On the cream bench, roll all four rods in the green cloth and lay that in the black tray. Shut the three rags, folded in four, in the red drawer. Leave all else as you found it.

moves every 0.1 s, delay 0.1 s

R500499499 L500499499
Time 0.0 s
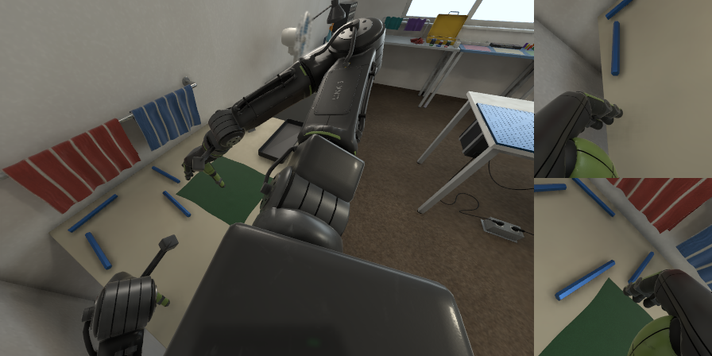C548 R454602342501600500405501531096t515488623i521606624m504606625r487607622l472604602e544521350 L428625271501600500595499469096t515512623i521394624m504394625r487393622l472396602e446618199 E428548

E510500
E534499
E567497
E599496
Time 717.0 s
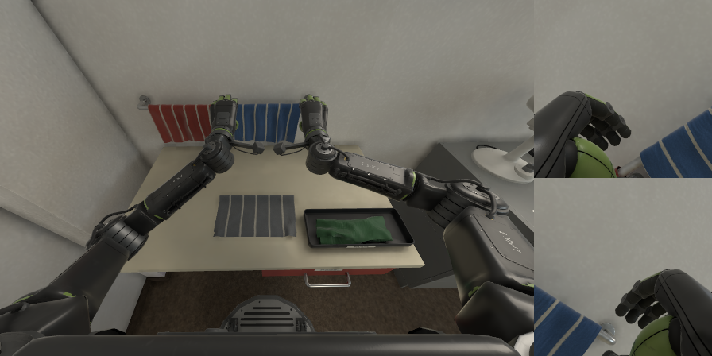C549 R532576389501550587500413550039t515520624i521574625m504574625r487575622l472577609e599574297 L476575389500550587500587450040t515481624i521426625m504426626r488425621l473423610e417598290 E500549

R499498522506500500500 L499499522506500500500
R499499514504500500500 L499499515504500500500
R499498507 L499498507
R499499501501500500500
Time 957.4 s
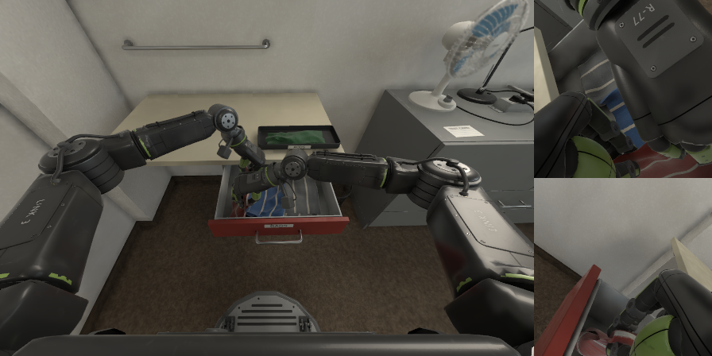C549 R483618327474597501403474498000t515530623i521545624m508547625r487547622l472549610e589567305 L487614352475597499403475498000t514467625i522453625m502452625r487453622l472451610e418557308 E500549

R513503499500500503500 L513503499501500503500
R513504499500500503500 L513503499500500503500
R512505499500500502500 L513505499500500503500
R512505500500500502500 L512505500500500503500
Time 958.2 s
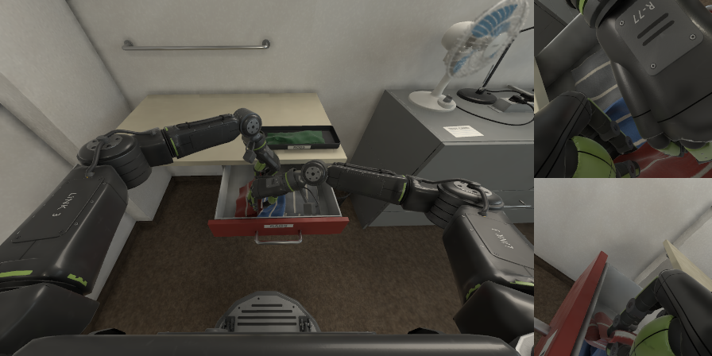C549 R493622327466594501406466498000t515530623i521545624m508547625r487547622l472549610e599575297 L498619353467594499406467498000t514467625i522453625m502452625r487453622l472451610e431557312 E500549

R510507500500500502500 L510508499501500502500
R510508500500500502500 L510508500501500502500
R509508499500500503500 L510508500500500502500
R509508499 L509508499500500502500
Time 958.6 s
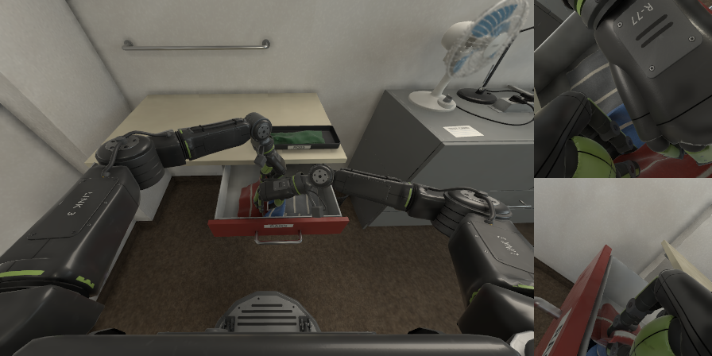C549 R498626327463593501407463498000t515530623i521545624m508547625r487547622l472549610e602578293 L503623353463593500407463498000t514467625i522453625m502452625r487453622l472451610e437558313 E500549

R508508499500500502500 L508508499500500502500
R506506499 L506507500500500502500
R504505500501500501500 L504505500
R502503500 L503503499500500501500
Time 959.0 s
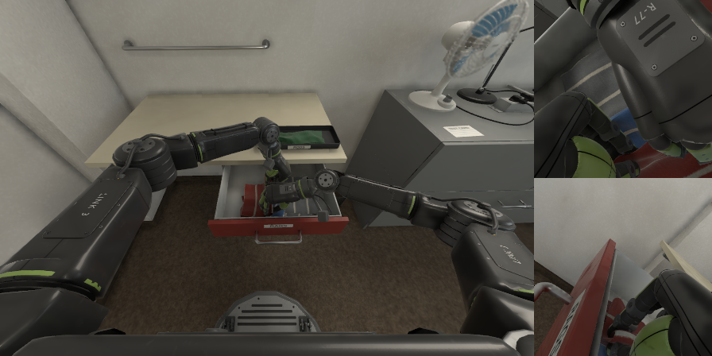C549 R501629327460592500408460498000t515530623i521545624m508547625r487547622l472549610e604581290 L506626353460592499408460498000t514467625i522453625m502452625r487453622l472451610e442560313 E500549

R501501499
hold
hold
hold
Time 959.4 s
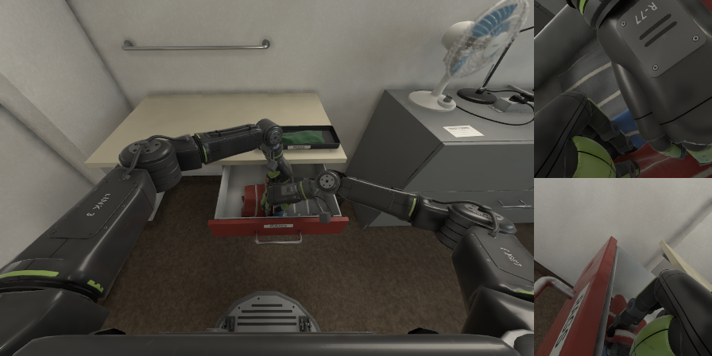C549 R502630327459591501409459498000t515531623i521545624m508547625r487547622l472549610e604582289 L507628353459591499409459498000t514467625i522453625m502452625r487453622l472451610e444561313 E500549

hold
hold
R498499500 L498499500
hold
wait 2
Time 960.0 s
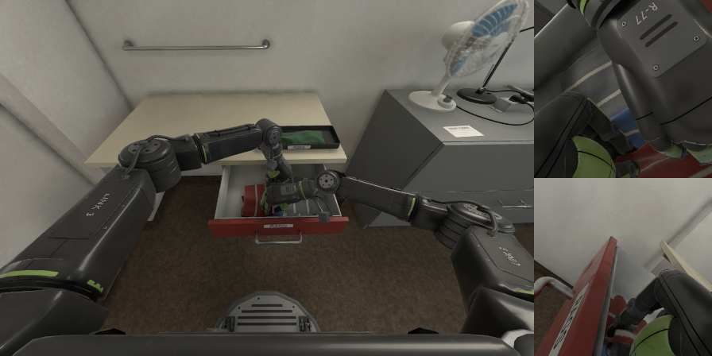C549 R502630327459591501409459498000t515531623i521545624m508547625r487547622l472549610e604582289 L507628353459591499409459498000t514467625i522453625m502452625r487453622l472451610e444561313 E500549

Rt503525491i498489495m497493496r500502500l500501500 Lt504468487i498513493m503506496r500498500l500498500
R500498499t502513497i500503500m497504499r499510501l499507500 L499499499500500499500t502484494i499499499m502496499r499489501l499491501
R501497499500500499500t501498501i500518502m498516500r499522502l499518501 L500499499t501503499i500485501m500483500r499480500l499484501
R501497499500500498500t500493501i500521502m499518500r500516500l500520500 L500499499500500498500t501510500i501482501m500477502r499480500l500483500
R502497499500500498500t500489501i499523499m499520500r501509499l501513500 L501499499501500498500t500515501i500480500m500481500r501486500
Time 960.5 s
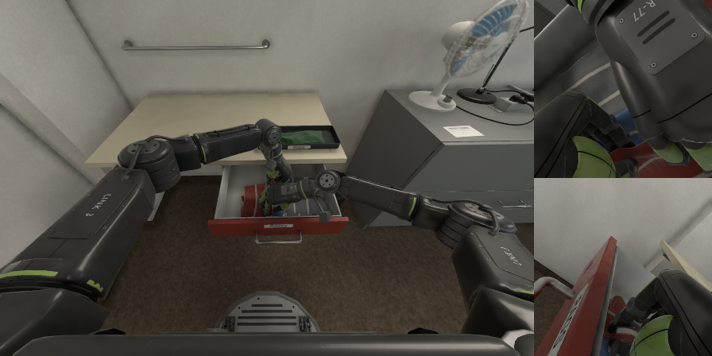C549 R502630327460592501408460498007t515533623i521553626m505556625r486562624l471561610e604582289 L507628353460592499408460498006t515464623i521445625m504442625r487440622l471440611e444561313 E500549

R502496499500500498500t500492501i499513499m499511500r501506498l501506499 L501499499501500498500t500510501i500488500m501491500r501493500l501491499
R502496499500501498500t500497500m500505500l501504499 L500499498500500498500t500503500i500495500m500499499
R502496499500500498500i500500501 L500499498500500497500
R502496499500500498500i500499500 Li500501500
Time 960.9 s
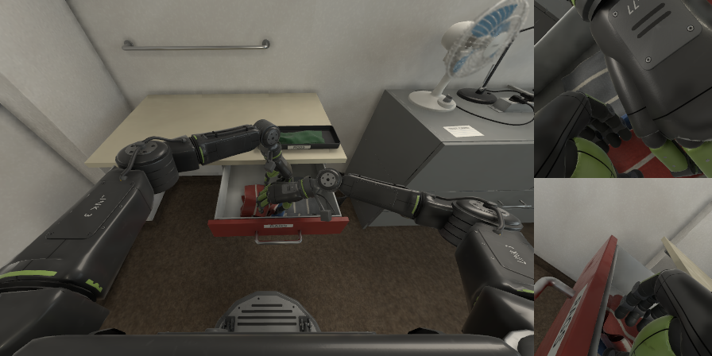C549 R504629327463593501407463499032t515523624i520571625m504570625r487570622l472571609e605580290 L508628353463593499407463498033t515477624i521429626m504429625r487429622l472428610e442561313 E500549

R501497499500500498500 L501499499500500498500
R501498499500500498500
hold
R500498499
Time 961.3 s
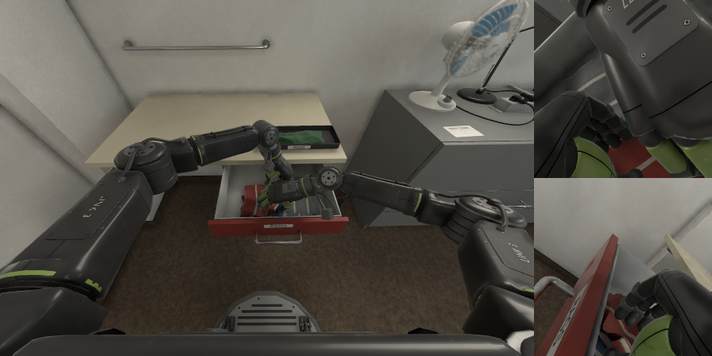C549 R505628327465594501406465499032t515523624i521570625m504570625r487571622l473573609e605578290 L508628353465594499406465498032t515476624i521430626m504430625r487429622l472428609e441562313 E500549

hold
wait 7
R501499499500500499500 L502499499500501499500
R504499499500500498500 L504499499500501498500
R508498500500500497500 L507499499500500497500
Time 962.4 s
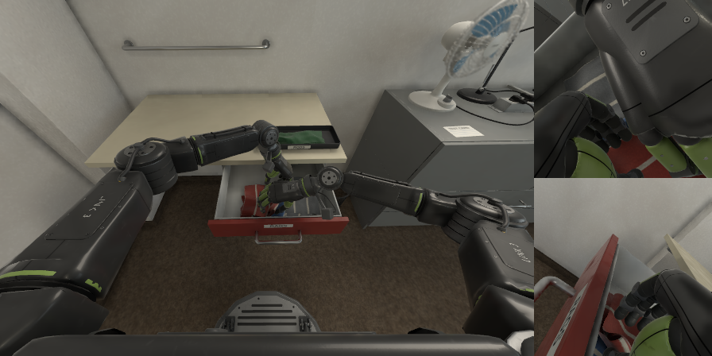C549 R505628327466594501406466499032t515523624i521570625m504570625r487571622l473573609e606578290 L509628353466594500406466498032t515476624i521430626m504430625r487429622l472428609e442562313 E500549

R510498500500500497500e505491500 L510499499500500496500e505500500
R511497499501500496500 L512498499500500495500
R512495499501500494500 L513496500500500494500
R512492499500500494500 L511492500500500494500
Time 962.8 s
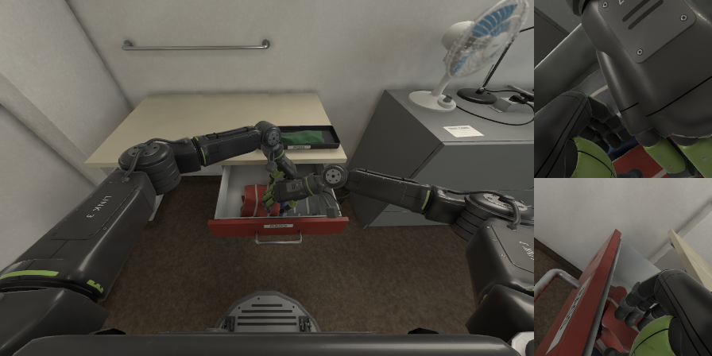C549 R509627327470595501405470498032t515523624i521570625m504570625r487571622l473573609e608574290 L513628353471596499404471499032t515476624i521430626m504430625r487429622l472428609e443563313 E500549

R509488500500500495500 L508487499501500495500
R505485499500500495500 L505484499501500495500
R502484499500500495500 L501483499500500495500
R500483499500500495500 L499483499500500495500
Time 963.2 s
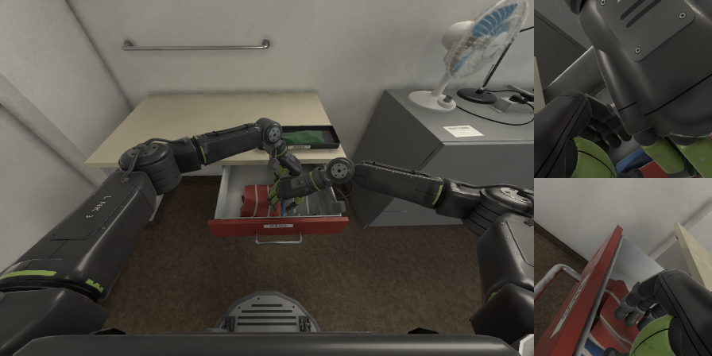C549 R514623327478598502402478499032t515523624i521570625m504570625r487571622l473573609e610569290 L518623353479598500402479499032t515476624i521430626m504430625r487429622l472428609e443562313 E500549

R500483499500500495500 L499483499500500496500
R499483499500500496500 L500483499500500496500
R499484499500500496500 L499483499500500496500
R499483499500500496500 L498483499500500497500
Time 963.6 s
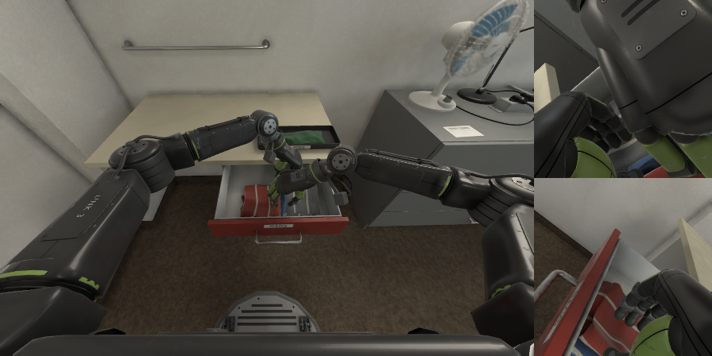C549 R515616327485599502401485499032t515523624i521570625m504570625r487571622l473573609e610564292 L518616353486599500401486499032t515476624i521430626m504430625r487429622l472428609e439561313 E500549

R499483499500500496500 L499482499500500497500
R499483499500500497500 L499483499500500497500e495492500
R498483499500500498500 L499483499500500497500
R498485499500500498500 L499484499500500497500
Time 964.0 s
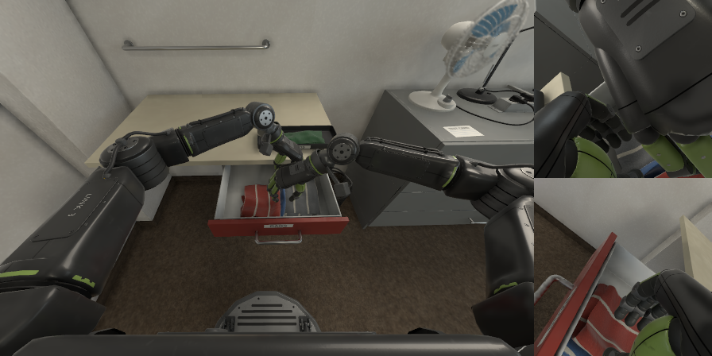C549 R515609327490600502400490499032t515523624i521570625m504570625r487571622l473573609e609559293 L518609353490600500400490499032t515476624i521430626m504430625r487429622l472428609e437558313 E500549

R499487499500500498500 L499487499
R499489499e499491502 L499490499500500499500
R499493499 L499492499
R499496499
